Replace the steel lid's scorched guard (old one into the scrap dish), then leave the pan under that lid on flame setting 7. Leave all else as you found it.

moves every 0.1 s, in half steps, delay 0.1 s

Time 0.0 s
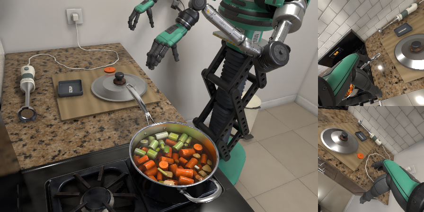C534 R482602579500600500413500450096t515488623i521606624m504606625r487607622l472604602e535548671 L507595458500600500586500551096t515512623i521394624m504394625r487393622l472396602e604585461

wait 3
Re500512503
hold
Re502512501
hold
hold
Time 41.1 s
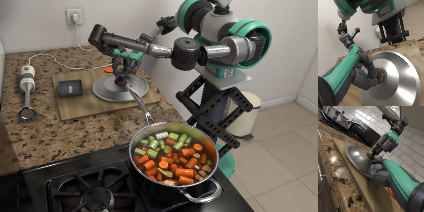C534 R472648527480589458462453420000t533579594i529610621m505540564r490537558l478538554e516621648 L464630497500600500447500415031t516477624i524431625m506431625r490459564l479461558e527588463

L500498500500410500500r500500497l501500498e556512403
L500500500500394500500t504461484i498520494m500520492r500500497l500500498
L500500500500390500500t503464487i497518495m500519493r500500497l500500498e573494410
L500500500500392500500t503468489i497515496m500516494l500500498
L500500500500398500500t503473491i498513496m500514495r500499497l500499498
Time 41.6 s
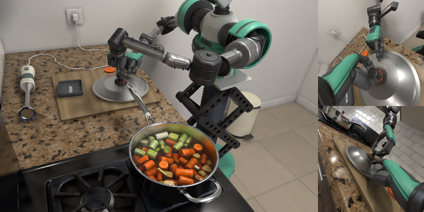C534 R472647527480588458462453420000t533579594i528610621m505540564r490537558l478538554e516621648 L464630497500600500532499405031t515477624i524431625m506430625r490460559l479461554e541589441

L500500500500402500500t502477493i498511497m500512496l500499498
L500500500499406502500t502480495i499509498m500511497e524452484
Ri500495502 L500502500499408502500t503477494i498511497m499513496r499499499l500499499
L498502499500406500500t504473492i498513497m499515495
L498502499498402499500t504471491i498514496m500516494r500499499l500499499
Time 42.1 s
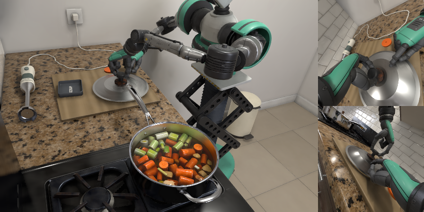C534 R472647527480588458462453420000t533579594i529610621m505540564r490537558l478538554e516621648 L464630497500600501594500465031t514477624i524431625m506430625r490458557l478459551e551580433

L498502499497396500500t505468489i498516496m500517494r500498499
L498502499497392500500t504467488i498517495m500518493
L498500499498388499500
L498500499497388497500i497516495
L498500499497388497500t504468489m499517493e438496586
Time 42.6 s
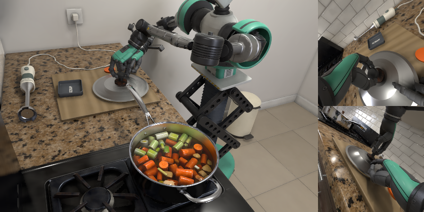C534 R472647527480589458462453420000t533579594i529610621m505540564r490537558l478538554e516621648 L463630497499600502587500550031t515477624i525431625m507430625r490457556l478458551e541575443

L498500499497388497500t504469490i497514496m499516494
L498502499497390497500t504470490i498514496e452486598
L498500499497390497500t504471491m500515495e462482598
L498500499497388497500t504472491i498513496m500514495e468502594
L501502498498388499500e472504592
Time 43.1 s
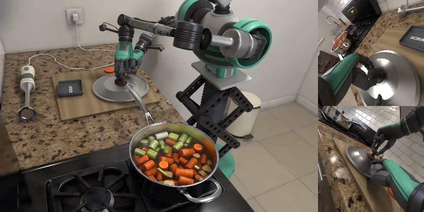C534 R472647527480589458462454420000t533579594i529610621m505540564r490537558l478538554e516620648 L463630497500600500492500600031t515477624i524431625m506430625r490457556l478458551e527572467

L501502498498400499500t504473492i498513497e482490590
L501502498498420499500t504471491m499515495e488490579
L498500499500448500500t502485497i499507499m500507498e493498555
L498500499500476500500t499500500i500500499m501500500
Lt500501500i500499500m501499500
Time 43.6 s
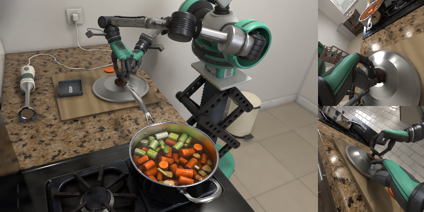C534 R472647528480589458462453420000t533579594i529610621m505540564r490537558l478538554e516621648 L463630497500600500428500570032t516478624i524431625m506430625r490457556l478458551e523572487

Lt500501500i500498500m500499500
Lt500501500i500498500m500498500
Lt500502500i500498500m500498500
Lt501503500i500498500m500497500
Li500499500
L500500500500526500500t500504500i500496500m500496500r500501502l500501501
Re500502497 L500502500501570498500i500496500r500502506l501502506e511478447
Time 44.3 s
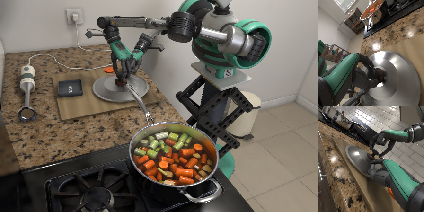C534 R472647527480588458462453420000t533579594i529610621m505540564r490537558l478538554e516621648 L463630496500600500428500569041t516482625i524427625m507426625r490457556l478458551e523572488

Re500502497 L501500498501600498500t499501500r500502504l500502504e515490414
Ri499495501 L498496499502608501500i500498500r500502506l501502504e522494406
L497498500500610503500r500501505l501501503
L499500502500610500500
Ri499494502 L502500501500610500500r500500502l500500502
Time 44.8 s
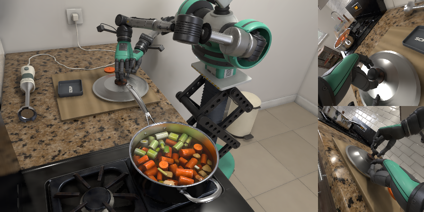C534 R472647527480589458462453420000t533579594i529610621m505540564r490537558l478538554e516621648 L463630496500600500505500600047t515485625i524422625m507423625r490460564l479462557e528568468

L502500501500610500500
L503500500500610500500r500500501
L503500500501610498500l500499501e561506415
L502502501501612498500
Ri499493503 L502502501503612500500e554524433
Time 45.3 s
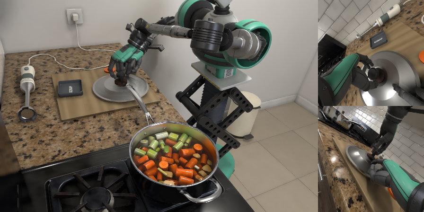C534 R472647527480589458462454420000t533579594i528610621m505540564r490537558l478538554e516621648 L463630497500600499588500547047t515485625i524422625m507423625r490460566l478461559e541566446

L500502500503604500500
Ri500494502 L498500499503594500500
L498502499503588500500
L498502499503586500500
L498500499501584498500
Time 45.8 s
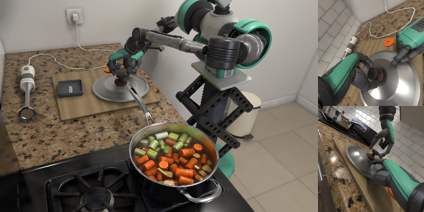C534 R472647527480588458462453420000t533579594i529609621m505540564r490537558l478538554e516621648 L464630497500600500590500456047t515485625i524422625m507423625r490460566l478461560e551574434

L498500499501588498500e472576515
L500500500500600500500
Ri500495502 L501504498500610500500t500498500m500501500
L498500499500612500500t501489499i499505500m500505499r500500499l501500499
L499500502500612500500t500496500i500504500m500504500r499500500l501500500
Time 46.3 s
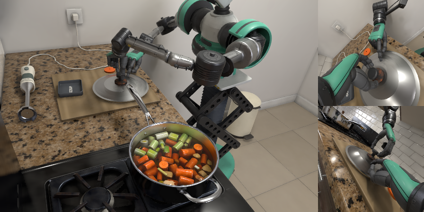C534 R472647527480589458462454420000t533579594i529609621m505540564r490537558l478538554e516621648 L464630497500600500523500403046t515484625i524422625m507423625r490460566l478461560e542589440

L499500502500612500500t500496500i500508500m500505500r499500500
L499500502498596499500t499502500i500504500m500504500
L502500501498552499500i500505500m500502500r501500500
Lt500486497i499505499m500505498r501500499l500500499
L501498496497502500500t502469491i498512496m499512495r500500497l500500497
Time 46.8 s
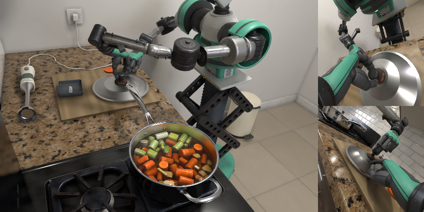C534 R471647528480588458462453420000t533579594i529610621m505540564r490537558l478538554e516621648 L464630497500600501442501418036t516481624i524430625m507429625r490460566l479461559e527589464

L500498497t504456482i498520493m499519492
Ri499495502 Lt505459483r500500497l501500497
L499498502498492499500t505459483i498521493m499520492r500500497e504492493
L500498500498470499500l501499498
L500498500500444500500t505460483r500500497l500500498
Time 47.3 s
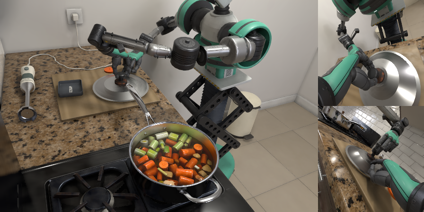C534 R472647527480588458462453420000t533579594i529610622m505540564r490537558l478538554e516621648 L464630497500600500444500417031t515477624i524431625m506430624r490460562l479461556e527588464

L500498500500418500500t504462485i497519494m500518493l500500498
L500498500500402500500t504464487i497518495m501517494r500499497l500500498e567508402
L500498500500396500500t504466487m501516494l500499498
L500500500502396501500t504467488i498517495m500515494r500499498
L502500501502398501500t504469490i498515496m499515495r500499498l500499499e560474441
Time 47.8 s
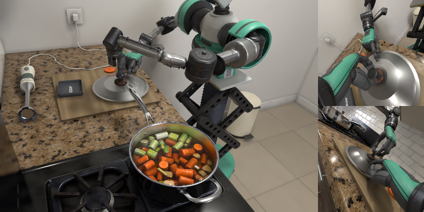C534 R472647527480588458462453420000t533579594i528610622m505540564r490537558l478538554e516621648 L464630497501600499515499401031t514477624i524431625m506430625r490459558l479460552e540590442

L502500501500402500500t504471490i498514496m499514495l500499499
L499500502500404500500t505471491r499499499
Ri500495501 L499500502499406502500t505472491m500513495r499498499
L500500500497408500500t505471491m500514495e500474503
L498500499498406499500t505470490i498515496
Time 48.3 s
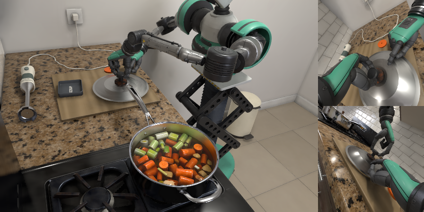C534 R472647527480588458462453420000t533579594i528610622m505540564r490537558l478538554e516621648 L464630497500600501587500451031t514477624i524431625m505430625r490458556l478458551e551581433

L497500500498402499500t505468489i498516495m500515494
L497500500497398500500
L496500499497394500500t506467488i497517495
L496500499497394500500t506466488m500516494e438480573
L496500499496394499500e440480580
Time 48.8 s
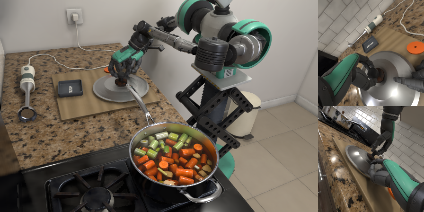C534 R472647527480589458462454420000t533579594i529609621m505540564r490537558l478538554e516621648 L464630497500600501592500539031t514477624i524431625m506430624r490457556l478458551e542577441

Ri500495502 L497500497497394497500
L498502499497394497500e449502585
L498502499497396497500e457478595
L498500499497410497500e470478582
L498500499498428499500
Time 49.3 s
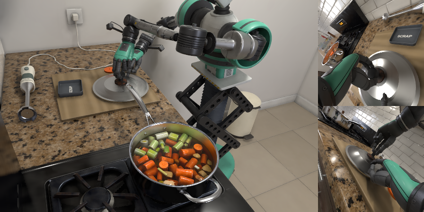C534 R472647527480589458462454420000t533579594i529610621m505540564r490537558l478538554e516621648 L463630497500600501519499598031t516477624i523431625m506431624r490457556l478458551e529573462

L498498499498456499500t504465487
L500496500498482499500
L500490500
L500484500
L501480498
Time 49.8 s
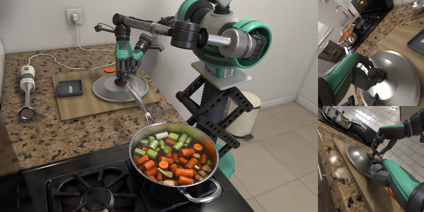C534 R471647527480589458462454420000t533579594i529610621m505540564r490537558l478538554e516621648 L463629497500600500483500599031t516477624i523430625m506431624r490457556l478458551e526573471

L501480498
L498484499
L498490499
L500494500
hold
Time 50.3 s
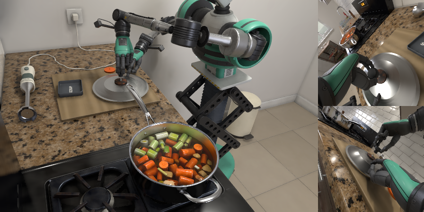C534 R472648527480589458462454420000t533579594i529610621m505540564r490537558l478538554e516621648 L463625497500600500484500599031t516477624i523430625m506431624r490457556l478458551e526571471

Ri500494503
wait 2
Ri500496502
Lt503465488i498518495m500515495
Ri499495502
hold
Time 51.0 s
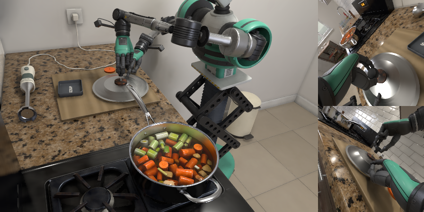C534 R472647527480588458462453420000t533579594i529611622m505540564r490537558l478538554e516621648 L463624497500600500484500599031t516477624i523430625m506430624r490457556l478458551e526571471

L498502499t503467489i498518495
Ri499495501 Lt503469489i498517495m500515495
L498500499t503470490i498516495m500514495
Ri500495501 Lt503471490
hold
Ri500493501 L501498498500502500500t503470490
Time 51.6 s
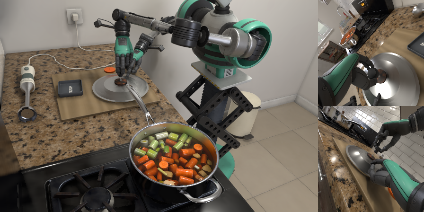C534 R472648527480589458462454420000t533579594i529611621m505540564r490537558l478538554e516621648 L463625496500600500484500599032t515477624i524430625m506430625r490457556l478458551e526571471

L501492496500508500500
Ri499493502 L504482493500514500500t503469489e510478485
Ri499493502 L507468488500524500500e521456478
L509458484500532500500e530442470
Ri499492502 L510452479500536500500e534446466
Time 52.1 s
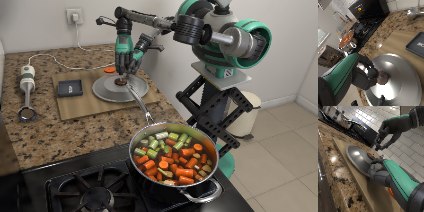C534 R471648527480589458462454420000t533579594i529610620m505540564r490537558l478538554e516621648 L464621495500600500495500600032t515477624i524430625m506430625r490457556l478458551e528567468

L511456481500536500500e535460462
L511458481500536500500e535470459
Ri500494503 L512462479500538500500e537474456
L519472477500538500500
Ri499493503 L523480475500536500500
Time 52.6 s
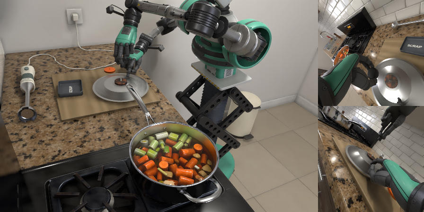C534 R471647527480589458462454420000t533579594i529609621m505540564r490537558l478538554e516621648 L467609489500600500529500596032t515477624i524430625m506430625r490457556l478458551e538556457

Ri499494503 L525486474500536500500
L528492474501536498500
Ri499495502 L528494474501538498500
R497502500 L528494474500538500500
R491492498i500496501 L529494472500536500500
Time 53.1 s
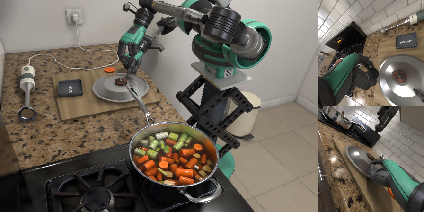C534 R472647527480588458462453420000t533579594i528609622m505540564r490537558l478538554e516621648 L474606483500600500560500580032t515477624i524430625m506430625r490457556l478458551e550555443

R485478496 L530494473501536498500
R481464492503502500500 L528494474500538500500
R480454486504504498500i500502499 L528494474500538500500
R482446477508510494500i500504499 L530494473501536498500
R487440468512516489500i500504499 L530494473501536498500t505469489i498517495m500515495
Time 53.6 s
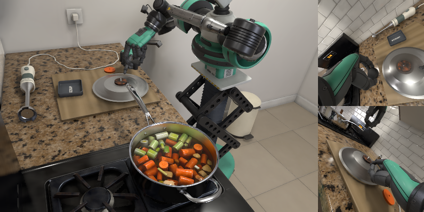C534 R468640526480590460460455420000t533579594i528606623m505540564r490537558l478538554e511621645 L482604475500600500584500554031t515477624i524430625m506430625r490457556l478458551e565560430

R498436465516520487500 L530494473500538500500
R504440464517524486500 L530494473500538500500
R501452462519526484500 L530494473500536500500
R493466455521526484500 L528494474500536500500
R484482445521526484500 L529494475501538498500
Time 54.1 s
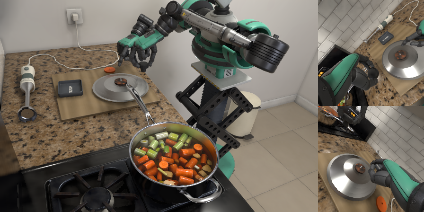C534 R467625517486596476441473424000t533579594i529610622m505540564r490537558l478538554e495627621 L490603468500600500598500522031t516477624i524430625m506430625r490457556l478458551e581567422

R476494438520526486500 L529494475501538498500t503470490i497516495m500514495
R476500435519524484500e462458403 L528494474500536500500
R479502441517522486500e465446424 L525494477500532500500
R484502457512516492500e476454448 L520494483500524500500
R489502475507510495500e489474470 L513498490500516500500t503469489
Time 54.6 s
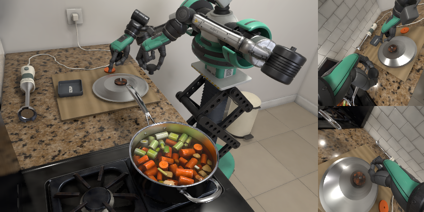C534 R462623501498600497422496437000t533579594i529610622m505540564r490537558l478538554e483618593 L497601461500600500599500489032t516477624i523430625m507430625r490457556l478458551e594573419

Re495488488
hold
hold
R500498500
hold
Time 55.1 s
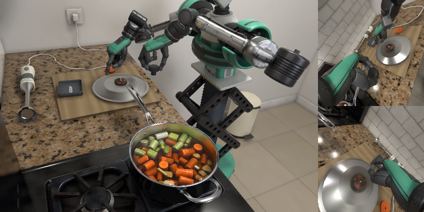C534 R461624498500600500419500441000t533579594i529610622m505540564r490537558l478538554e481615589 L499601460500600500598500482032t516477624i523430625m507430625r490457556l478458551e596575419

hold
Rt499496504i499500500
Rt498480520i495499501m500500502r500500501
Rt492453531i492497502m501501505r500501503l500500501
Rt489432525i493495502m501501507l501500502
Rt488438510i493497501m500503508r500502506l501501504
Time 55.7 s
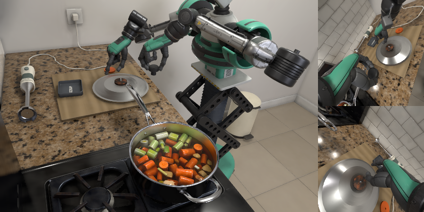C534 R461624498500600500419500441013t528546621i522608623m506541568r490538560l478537555e481615589 L499601460500600500598500482032t516477624i523430625m507430625r490457556l478458551e596575419

Rt489460499i494499500m500502505r500500503l501500502
Rt493478496m500502503r500500502
Rt496488497r500501501l500501501
Rl500501502
Rl500501501
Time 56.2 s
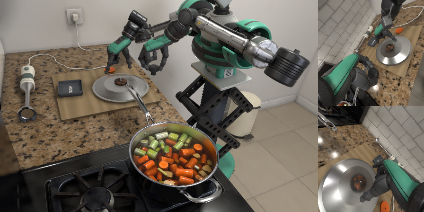C534 R461624498500600500419500441070t515490624i515606623m506544574r491539565l479538558e481615589 L499601460500600500598500482032t516477624i523430625m507430625r490457556l478458551e596575419

Rt500501500i500494502r500501501l500501501
R503506500t500506501i500488502
R507516498t500511501i500484499
R508524496t500513500i500488496
R508528496t500511496i500497499
R507528498t500505499i500499498
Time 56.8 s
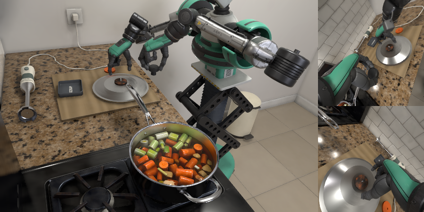C534 R462626498500600500419500441054t515497624i515590624m506544574r491540566l478539560e481616590 L499601460500600500598500482032t516477624i523430625m507430625r490457556l478458551e596575419

R506526500t500503499i500498500
R504524498t500505502i500494499m500500499r500500499l501500499
R503524500t500499500i500500499m500500499r499500500l501500500
R500520500t500500499i500501500m500499500
R500518500t500504500i500496500m500500499r500500499l500500499
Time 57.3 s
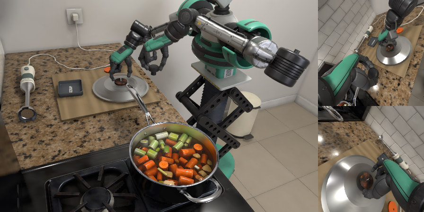C534 R463634497500600500419500441041t515507623i515584622m506544574r490540565l479539559e483619592 L499601460500600500598500482032t516477624i523430625m507430625r490457556l478458551e596575419

R500512500t500511500i501490499m500500497r500500497l500500497 Lt502468489
Rt500497500i500503499m500500499r500500499l500499500
R502502501t500496495i500505496m500500502r500500502l500500502
R502504501t500497499i500504500m500500502r500500502l500500502
R500506500t500505501i500494500m500500499r500500499l500501499
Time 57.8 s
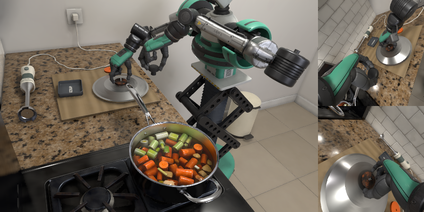C534 R463637497500600500419500441040t516509622i515585620m506543573r490540565l479539559e483620592 L499601460500600500598500482032t515477624i523430625m507430625r490457556l478458551e596575419

R500506500t500500498i500498495m500500501r500500501l501500500
R500506500t500502490i500499492m500500501r500500501
R500510500i500500493l500500501e506510500
R500510500t500502492i500498494
R500508500t500502499i500498499 Lt503469490
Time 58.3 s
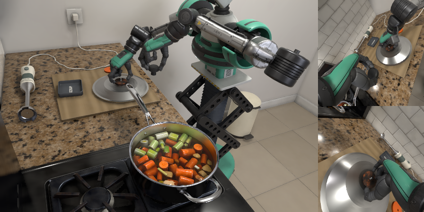C534 R463639497500600500419500441035t515512614i515581613m506543574r490540566l479539560e484621593 L499601460500600500598500482032t515477624i523430625m507430625r490457556l478458551e596575419

R502508501t500505500i500496499m500500498r500500498l500500499
R502506501t500505500i501495499m500500497r500500497l501500497
R500508500m500500497r500500497
Rm500500497r500500497l501500497
Rm500500497r500501498
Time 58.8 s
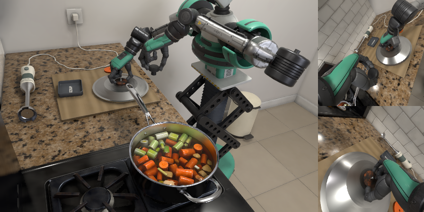C534 R463640497500600500419499441032t515514611i516579610m506543571r490540563l479539557e484622593 L499601460500600500598500482032t515477624i523431625m507430625r490457556l478458551e596575419

Rr500501498l500501498
Ri500497499
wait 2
R500496500
R500482500
R500462500
R500448500t500504499i500495499
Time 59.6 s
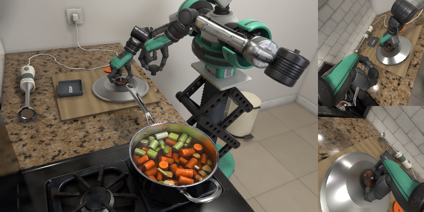C534 R463639497500600500419500441031t515514611i516579610m506543569r490541561l479540555e484621592 L499601460500600500598500482032t515477624i523431625m507430625r490457556l478458551e596575419

R487450497t501505499m500501499r500501499
R468460494i501494498m500501498r500501498l500500499
R438472490t500506498i501493498m500500497l500500498e493482481
R410486482t500507498m500500497r499501498l500501498e494482476
R397502479t500508498i501492498r499501498e493480474
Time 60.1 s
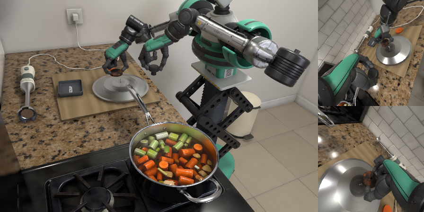C534 R456628496500600500419500441032t516514611i516578609m506544566r490542559l478540554e481616589 L499601460500600500598500482032t515477624i523431625m507430625r490457556l478458551e596575419

R393512481m500501498r500501498l500501499e496480471
R396518481e497482466
R396520481e498478459
R398522482500500503500e502474452
R402522480e500458448
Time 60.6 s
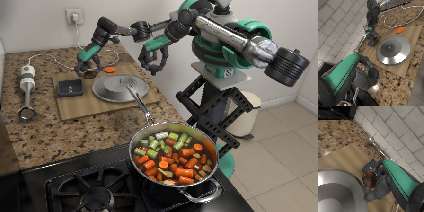C534 R428630490501600500420501441032t516515610i516579609m506545564r490543557l478542552e480610579 L499601460500600500598500482032t515477624i523431625m507430625r490457556l478458551e596575419

R422520484e498452459
R445512491e499460470
R470504495 Lt504469490m499514495
hold
hold
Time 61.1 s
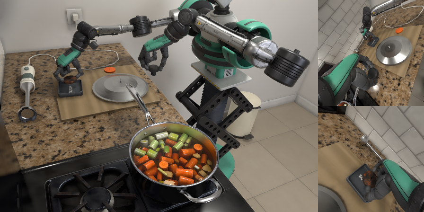C534 R410634487500600500419500441032t516515610i516579609m506545563r490543557l478542552e480600569 L499601460500600500598500482032t515477624i523431625m506430625r490457556l478458551e596575419

R499500502
hold
hold
R501514498
R501530498e499502504
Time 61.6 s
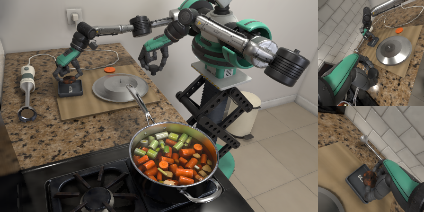C534 R410634487500600500419500441032t516515610i516579609m506545563r490543557l478542552e480600569 L499601460500600500598500482032t515477624i523430625m506430625r490457556l478458551e596575419

R502540501e496504505
R500538503
R502538501
R500530500t499506499i501494498m500500499r500500499l500500499
R500518500t500502500i500498500m500500499
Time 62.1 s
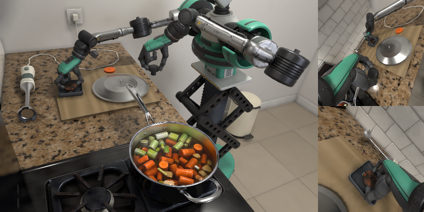C534 R410644487499600500419500441031t516515610i516579609m506545563r490543557l478542552e480602570 L499601460500600500598500482032t515477624i523430625m506430625r490457556l478458551e596575419

Rt501499501i500500501m500500501r500500501l500500501
R502514501t501498503i500501502m500500501r500500501l500500501
R502514501500500500500t501497504i500502503
Rt500497504i500502504
Rt500497503i500502504
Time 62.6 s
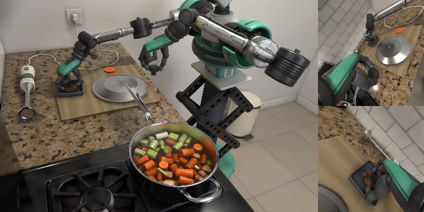C534 R410644487500600500419500441032t515515612i515580612m506545564r490543557l478542552e481602569 L499601460500600500598500482032t515477624i523430625m506430625r490457556l478458551e596575419

Rt500496502i500502503
Rt501495502
Rt501494502i501502501
hold
hold
R500514503t501494500
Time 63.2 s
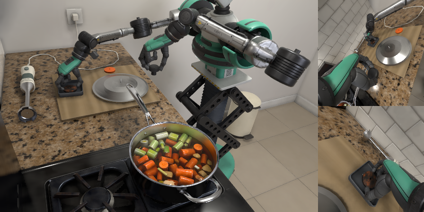C534 R410644487499600499419499441034t516513617i515581615m506545564r490543557l478542552e481602569 L499601460500600500598500482032t515477624i523430625m506430625r490457556l478458551e596575419

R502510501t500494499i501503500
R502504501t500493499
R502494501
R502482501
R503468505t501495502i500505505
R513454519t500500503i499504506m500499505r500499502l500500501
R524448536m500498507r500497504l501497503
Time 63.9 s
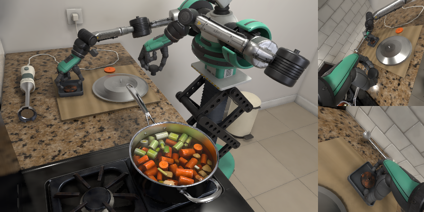C534 R410640487500600500419500441043t516506616i516585617m506545564r490543557l478542552e480601570 L499601460500600500598500482032t515477624i523430625m506430625r490457556l478458551e596575419

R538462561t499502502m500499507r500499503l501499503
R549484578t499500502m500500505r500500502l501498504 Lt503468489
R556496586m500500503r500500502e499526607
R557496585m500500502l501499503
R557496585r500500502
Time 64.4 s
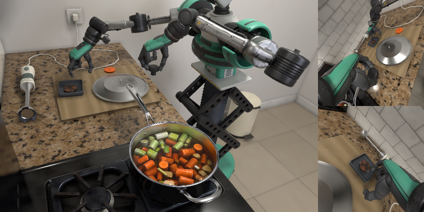C534 R420633503499600500419499441043t515507620i515587621m506543573r490541562l479539557e477603593 L499601460500600500598500482032t515477624i523430625m506430625r490457556l478458551e596575419

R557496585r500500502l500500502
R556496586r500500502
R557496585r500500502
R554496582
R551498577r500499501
